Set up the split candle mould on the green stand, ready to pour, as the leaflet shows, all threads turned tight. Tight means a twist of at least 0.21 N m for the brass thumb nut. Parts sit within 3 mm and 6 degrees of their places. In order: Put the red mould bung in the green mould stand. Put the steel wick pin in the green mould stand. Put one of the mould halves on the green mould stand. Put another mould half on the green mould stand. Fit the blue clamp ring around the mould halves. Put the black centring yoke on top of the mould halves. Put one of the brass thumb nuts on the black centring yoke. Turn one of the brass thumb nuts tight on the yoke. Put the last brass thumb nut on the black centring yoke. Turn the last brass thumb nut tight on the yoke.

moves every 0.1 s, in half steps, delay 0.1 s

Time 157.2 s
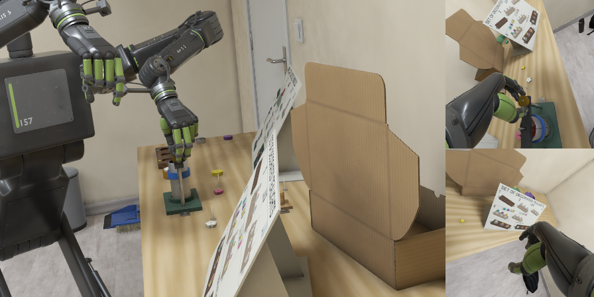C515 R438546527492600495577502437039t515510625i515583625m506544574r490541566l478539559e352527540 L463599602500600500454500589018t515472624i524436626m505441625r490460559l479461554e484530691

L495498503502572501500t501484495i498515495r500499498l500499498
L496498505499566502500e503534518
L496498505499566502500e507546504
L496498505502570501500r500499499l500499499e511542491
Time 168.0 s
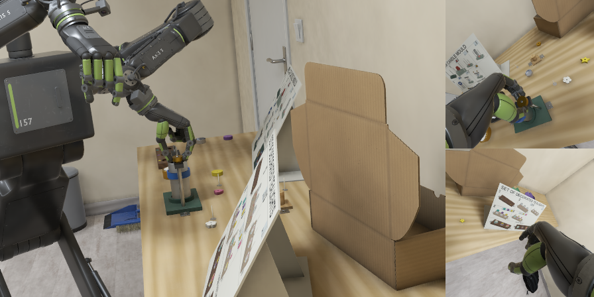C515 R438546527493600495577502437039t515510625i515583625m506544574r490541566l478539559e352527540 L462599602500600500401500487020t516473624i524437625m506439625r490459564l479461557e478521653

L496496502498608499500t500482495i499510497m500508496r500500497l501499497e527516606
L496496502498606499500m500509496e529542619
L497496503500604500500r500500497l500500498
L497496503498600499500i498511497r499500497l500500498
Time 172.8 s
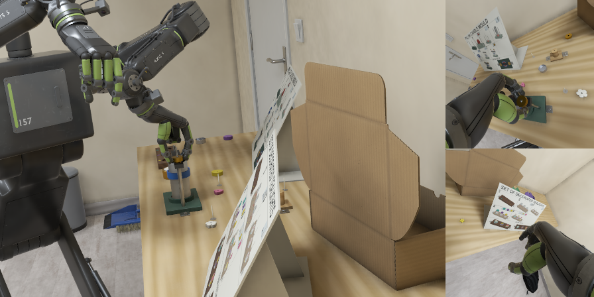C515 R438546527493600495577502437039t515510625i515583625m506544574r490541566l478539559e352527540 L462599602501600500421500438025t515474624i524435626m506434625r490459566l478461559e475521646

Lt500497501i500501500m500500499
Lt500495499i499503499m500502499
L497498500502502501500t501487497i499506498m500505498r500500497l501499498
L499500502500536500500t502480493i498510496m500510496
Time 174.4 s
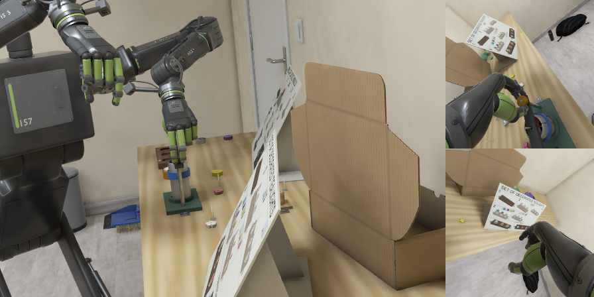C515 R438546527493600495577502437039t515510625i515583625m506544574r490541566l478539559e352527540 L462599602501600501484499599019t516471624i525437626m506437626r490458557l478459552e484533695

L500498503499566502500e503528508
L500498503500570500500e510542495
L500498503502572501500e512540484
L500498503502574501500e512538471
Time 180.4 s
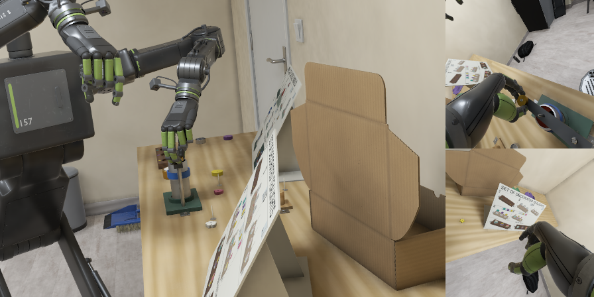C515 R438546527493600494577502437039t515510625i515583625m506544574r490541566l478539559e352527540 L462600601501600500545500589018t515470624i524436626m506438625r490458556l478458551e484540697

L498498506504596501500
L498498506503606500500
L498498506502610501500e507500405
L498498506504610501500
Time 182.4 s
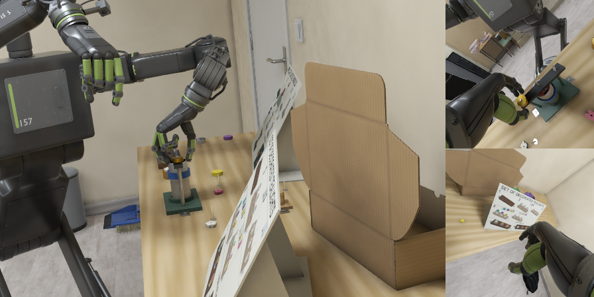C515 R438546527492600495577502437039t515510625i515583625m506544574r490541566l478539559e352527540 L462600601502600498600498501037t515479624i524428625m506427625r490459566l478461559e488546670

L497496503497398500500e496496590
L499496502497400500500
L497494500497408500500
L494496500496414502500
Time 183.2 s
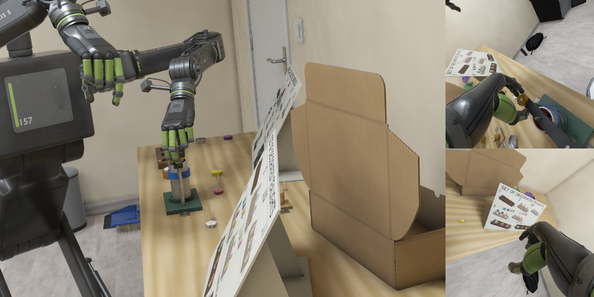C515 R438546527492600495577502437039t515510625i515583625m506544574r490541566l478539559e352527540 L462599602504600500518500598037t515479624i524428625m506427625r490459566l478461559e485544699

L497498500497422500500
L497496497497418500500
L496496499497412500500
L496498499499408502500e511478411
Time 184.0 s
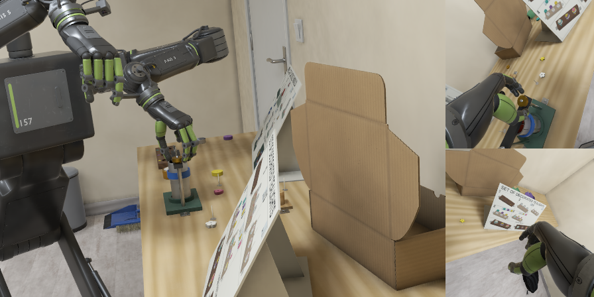C515 R438546527492600495577502437039t515510625i515583625m506544574r490541566l478539559e352527540 L462599602502600500408502540037t515479624i524428625m506427625r490459566l478461559e487540673

L496500499502398501500e459428398
L496498502502398501500e451420414
L499496502500398503500e452436434
L497494500499412502500e467468452
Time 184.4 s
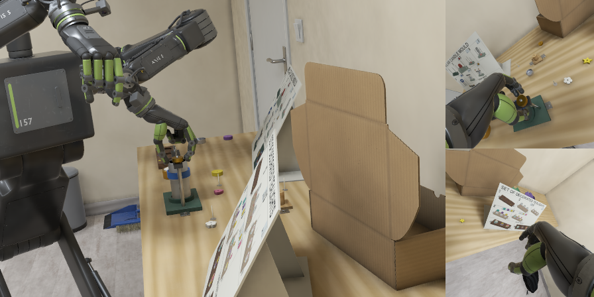C515 R438546527492600495577502437039t515510625i515583625m506544574r490541566l478539559e352527540 L462600602501600500406501465037t515479624i524428625m506427625r490459566l478461559e479527651

L497496500500454500500
L499498502500488500500
hold
hold
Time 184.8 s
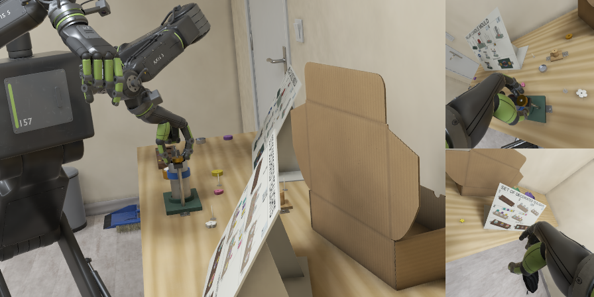C515 R438546527493600495577502437039t515510625i515583625m506544574r490541566l478539559e352527540 L462599601501600500421501438037t515479624i524428625m506427625r490459566l478461559e475523645

L502498504
L503498505t500496500i500505500m500505500
hold
Lt500496500i500505500m500505500
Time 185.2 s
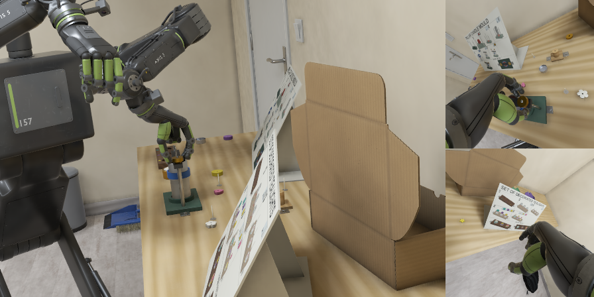C515 R438546527493600495577502437039t515510625i515583625m506544574r490541566l478539559e352527540 L462599602501600500421501438032t515477624i524430625m506430625r490459566l478461559e476523646

Lt500496500i500505500m500505500
Li500505500m500505500
Lt500501500i500505500m500505500
Li500505500m500505500
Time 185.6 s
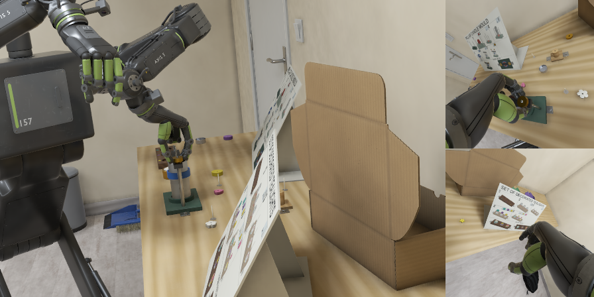C515 R438546527493600495577502437039t515510625i515583625m506544574r490541566l478539559e352527540 L462599602501600500421501438023t515474624i524436625m506436625r490459566l478461559e476523646

Li500500499m500505500
Lt500499500i500502500m500501500
Lt501488498i499506499m500504498r500500499l501500499
Lt502480495i498511497m500508496r500500497l501500497
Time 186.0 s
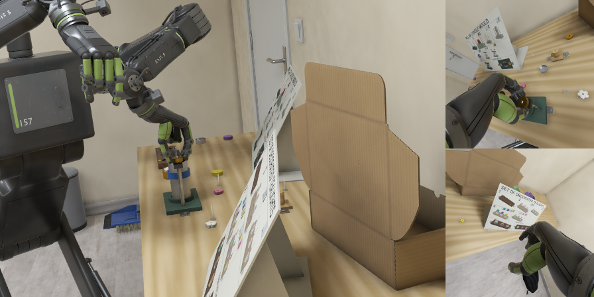C515 R438546527492600495577502437039t515510625i515583625m506544574r490541566l478539559e352527540 L462599602501600500421501438023t515476624i524438626m506439626r490459566l478461559e476523646

Lt502480494i498511496m500509495
L499498502500502500500t502480494i498512496m500511495r500500497l501500497
L499498502500514500500r500500497l501499498
L497498500500528500500i498512496m499510496l501499498
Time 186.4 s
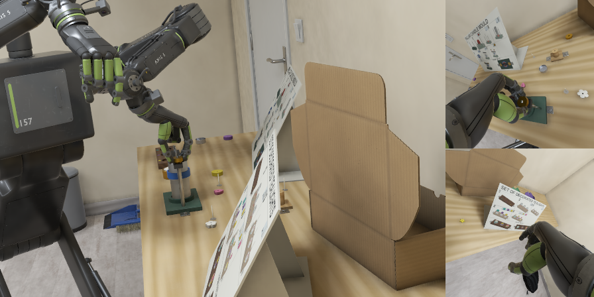C515 R438546527493600495577502437039t515510625i515583625m506544574r490541566l478539559e352527540 L462599602501600500420501440019t514473624i524439626m507440625r490459562l479461556e476523646

L497498500500536500500t502480494r500500497l500500498
L497498500500538500500t501479493i498513495l500500498e504492517
L497498500500536500500t501476493i498515495m500510496r500499497l500500498
L497498500500536500500t500473491i497516494m500511495r500499497l500499498
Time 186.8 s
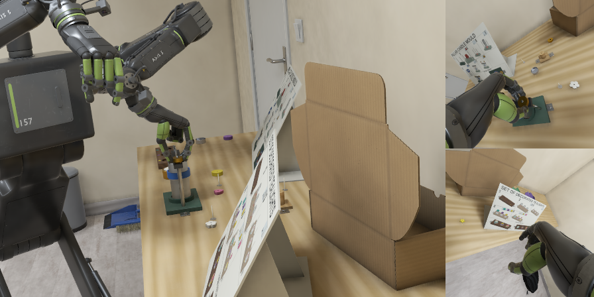C515 R438546527492600494577502437039t515510625i515583625m506544574r490541566l478539559e352527540 L462599602501600500407500463018t517473624i524438626m506441625r490460559l479460553e477522650

L497498500500538500500t500472490i497517494
L497498500500538500500t500473490m499512494r500499498l500499499
L497498500500536500500i498518493l500499499
L497498500498534499500
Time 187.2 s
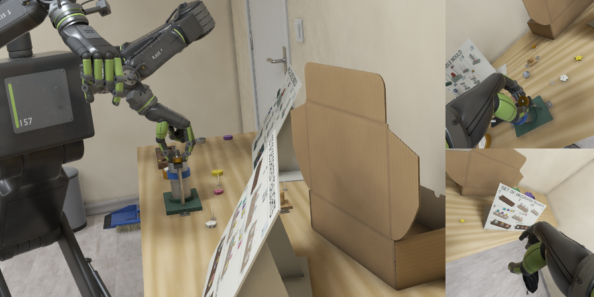C515 R438546527492600495577502437039t515510625i515583625m506544574r490541566l478539559e352527540 L462599602500600500400500490018t517472624i524438626m506442625r490458557l478459551e478521655

L496498499498526499500
L496498499500518500500t499473490m500510495r499499499e502496513
L496496499500514500500
L497496500500512500500
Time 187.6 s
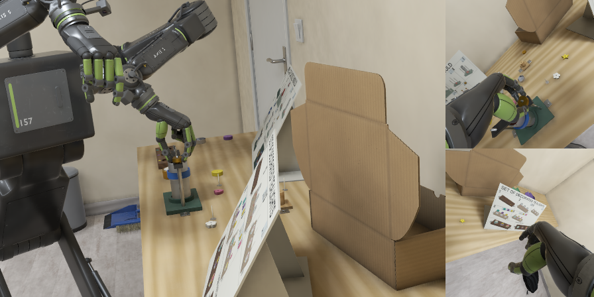C515 R438546527492600494577502437039t515510625i515583625m506544574r490541566l478539559e352527540 L462599602500600499400500508017t517472624i525438626m505442625r490458556l478458551e480521659

L497498500500512500500
L497498500500514500500t497474490
L497496500500524500500
L497496500500530500500
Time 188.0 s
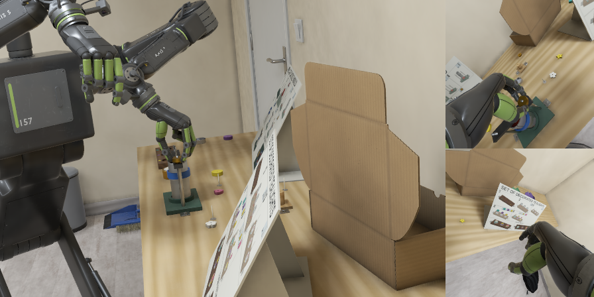C515 R438546527492600494577502437039t515510625i515583625m506544574r490541566l478539559e352527540 L462599602500600499402500519017t517471624i526438626m505441625r490457556l478458551e480522662

L497496500500526500500
L497496500498518499500
L497496500498514499500
L497496500500514500500
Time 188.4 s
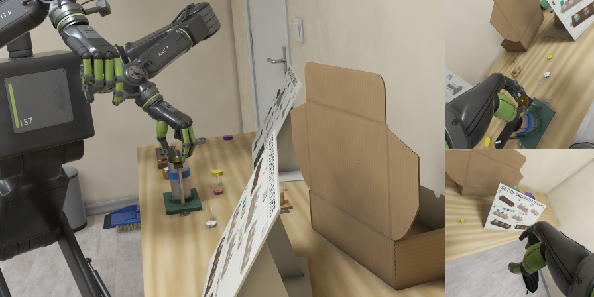C515 R438546527492600495577502437039t515510625i515583625m506544574r490541566l478539559e352527540 L462599602500600499406501535016t518471624i526438626m505442625r490457556l478458551e482523667

L497496500500514500500t495474490i495518493m501510496
L497496500500512500500
L496496499500512500500e501496511
L494498500500514500500
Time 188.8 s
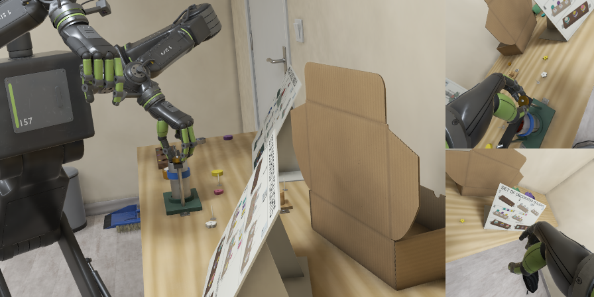C515 R438546527492600495577502437039t515510625i515583625m506544574r490541566l478539559e352527540 L462599602500600499410500543017t518471624i524437626m505442625r490457556l478458551e483524671

L494498500500514500500
L496496499500514500500t493474490i497520492m500509495
L497498500500496500500
hold
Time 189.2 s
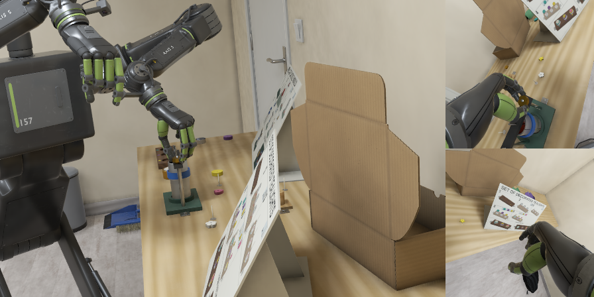C515 R438546527492600494577502437039t515510625i515583625m506544574r490541566l478539559e352527540 L463599602500600499413500550017t518471624i525437626m505442625r490457556l478458551e483524674

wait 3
Lt496487496i497510497m501505498
Lt500499500i500501500m500500501
Lt500502500i500498500m500498500
Lt500504500i500496500m500496500
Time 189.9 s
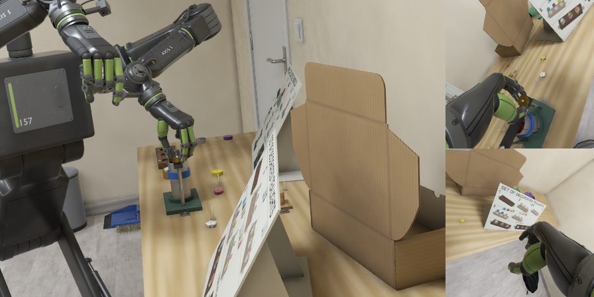C515 R438546527492600494577502437039t515510625i515583625m506544574r490541566l478539559e352527540 L463599602500600499411500546018t517472624i526437626m505442625r490457556l478458551e483524672

Lt499509499i500489499m500486499r500501502l500501501
Lt498509500i499489499m501484500r500502506l501503503
Lt498504500i498493499m501488500l500501504
Lt499500500i498499500m501497500r501502504l500501503
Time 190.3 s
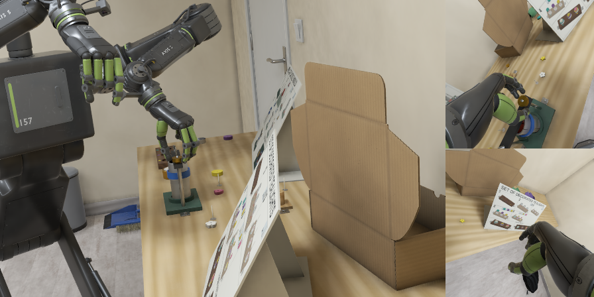C515 R438546527492600495577502437039t515510625i515583625m506544574r490541566l478539559e352527540 L462599602500600499412500547037t516480624i526427625m505429625r490459558l478460552e483524672

L497490500r500500504l500499504
L497478500t500498500m500502500r500500504l501501504
L499472502l501501504
L497470503r500500502
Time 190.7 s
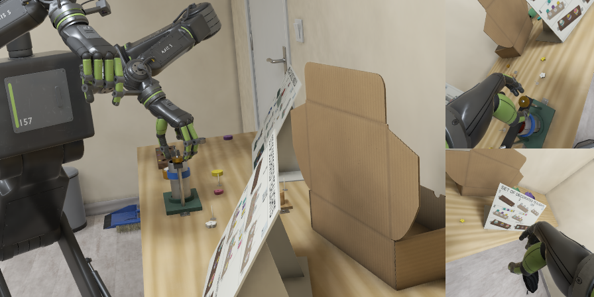C515 R438546527492600495577502437039t515510625i515583625m506544574r490541566l478539559e352527540 L462597602500600499412500547039t515480624i524426625m506426625r490460564l478460557e482523673

L496476502
L497488500
hold
hold
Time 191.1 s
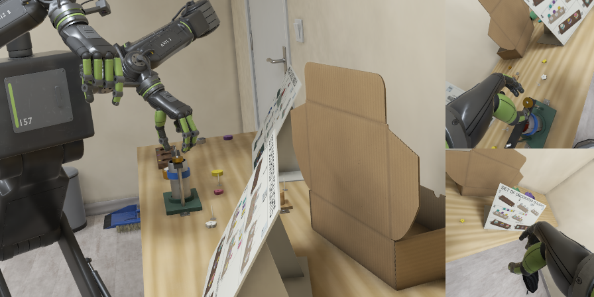C515 R438546527493600494577502437039t515510625i515583625m506544574r490541566l478539559e352527540 L462593602500600499412500547038t515479624i524426625m506427625r490460566l479461559e482521675

hold
L525494498500504500500t500502500i500498500m500498500
L558492495500508500500e506514542
L587496492500510500500e514538557
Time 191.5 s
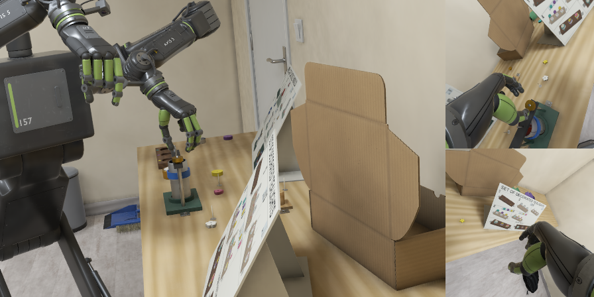C515 R438546527493600495577502437039t515510625i515583625m506544574r490541566l478539559e352527540 L466593602500600499413500549040t515480624i524425625m506426625r490460566l479461559e482522677

L607504490498514499500
L620514488498516499500
L621520484500516497500
L619526480500516497500e508534507
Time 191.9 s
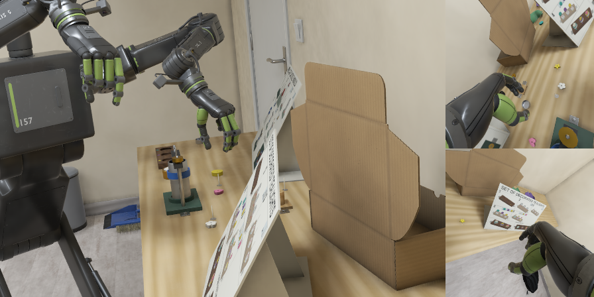C515 R438546527492600494577502437039t515510625i515583625m506544574r490541566l478539559e352527540 L491595599499600500418500558042t515481624i524424625m506425625r490460566l479461559e484531688

L617532476498516499500e509536489
L616536471498516499500
L613538466498516499500
L609540460498516499500
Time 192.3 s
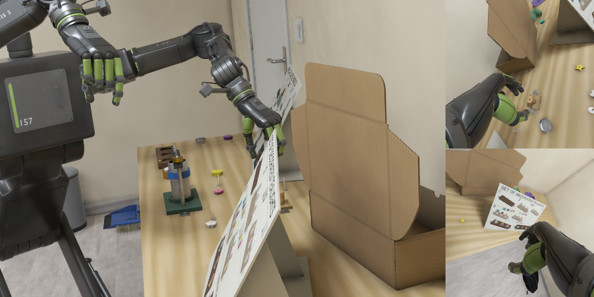C515 R438546527493600494577502437039t515510625i515583625m506544574r490541566l478539559e352527540 L517603594499600500426499567042t515481624i524424625m506425625r490460566l479461559e486538686

L605542456500516497500
L593538454498514496500
L578532457497512497500
L559526464498510499500
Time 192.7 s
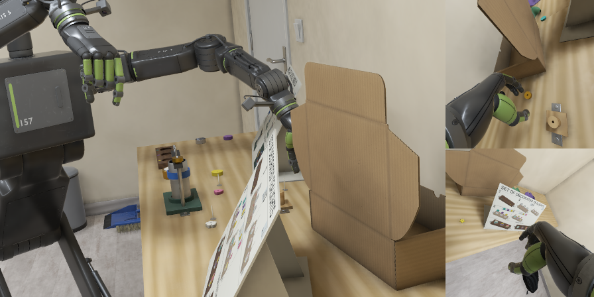C515 R438546527492600494577502437039t515510625i515583625m506544574r490541566l478539559e352527540 L540612585499600501434499575042t515481624i524424625m506425625r490460566l479461559e487545670

L536518471498508499500
L516508482
hold
hold
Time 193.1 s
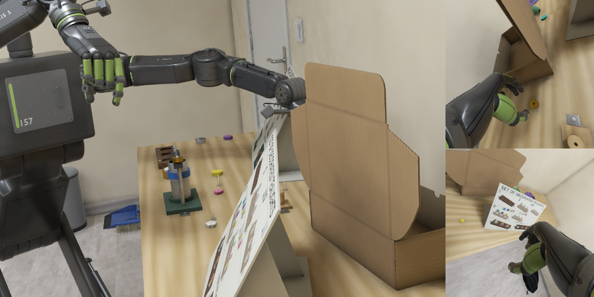C515 R438546527492600495577502437039t515510625i515583625m506544574r490541566l478539559e352527540 L548616580499600500438500578042t515481624i524424625m506425625r490460566l479461559e486553657

hold
hold
hold
hold
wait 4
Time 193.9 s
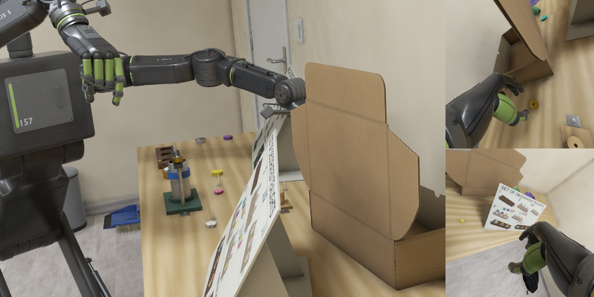C515 R438546527492600494577502437039t515510625i515583625m506544574r490541566l478539559e352527540 L548616580500600500438500578042t515481624i524424625m506425625r490460566l479461559e486553657

L494494500
hold
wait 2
L491522498
L487546497e495518488
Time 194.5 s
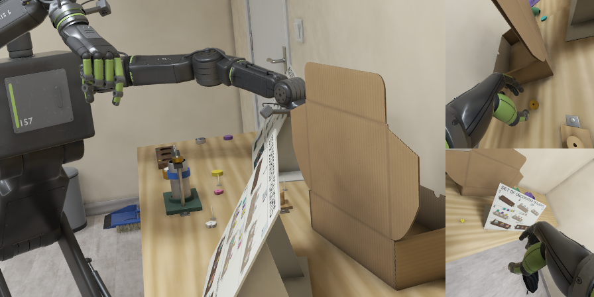C515 R438546527492600494577502437039t515510625i515583625m506544574r490541566l478539559e352527540 L547616580500600500438500578042t515481624i524424625m506425625r490460566l479461559e486553657

L489550498
L496538499
L494522500
hold
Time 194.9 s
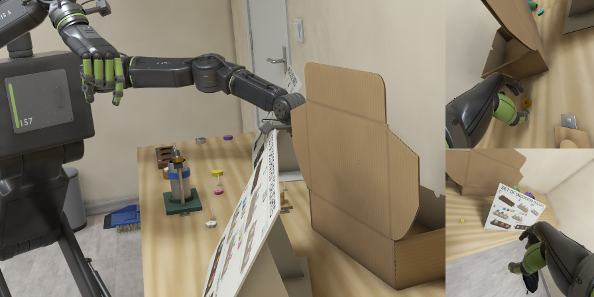C515 R438546527492600495577502437039t515510625i515583625m506544574r490541566l478539559e352527540 L546626579500600500438500578042t515481624i524424625m506425625r490460566l479461559e485557655

hold
hold
hold
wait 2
L497504500
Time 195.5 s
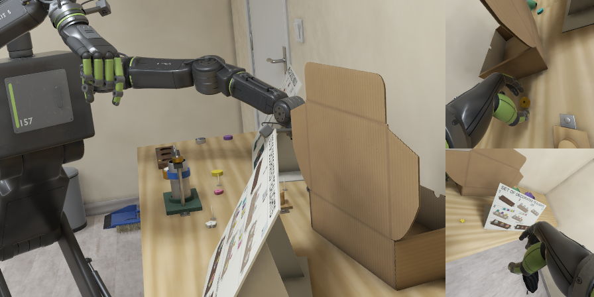C515 R438546527492600494577502437039t515510625i515583625m506544574r490541566l478539559e352527540 L546627579500600500438500578042t515481624i524424625m506425625r490460566l479461559e485558655

L497512500501500498500
L497514500
L497512500
L496506502
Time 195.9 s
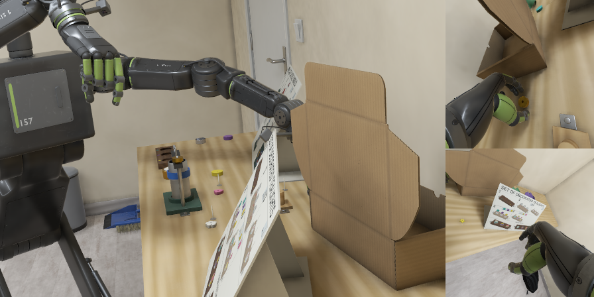C515 R438546527492600494577502437039t515510625i515583625m506544574r490541566l478539559e352527540 L546630579500600500438500578042t515481624i524424625m506425625r490460566l479461559e484560654

hold
hold
Lt500496500i500505500m500504500
hold
